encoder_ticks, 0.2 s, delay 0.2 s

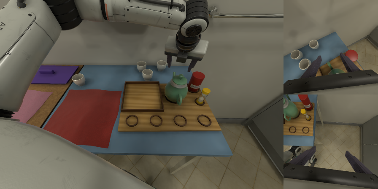R joints 126 77 -96 118 105 -99 26, 395 -339 959, 24 7 -97, 30 -95 0, 128. L joints 113 16 -107 86 80 -70 76, 615 48 905, 55 2 -83, 3 -100 0, 80. Torso joints 219. Base. Camera 142 32 1187, 62 27 -74, 41 -91 0
3479,2922,957,3389,3242,926,2340,128,3336,2228,826,3030,2963,1248,2908,80,219,0,0,2048

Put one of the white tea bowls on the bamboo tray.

3478,2922,957,3390,3241,927,2341,128,3269,2234,773,2909,2909,1300,2910,80,219,0,0,2048
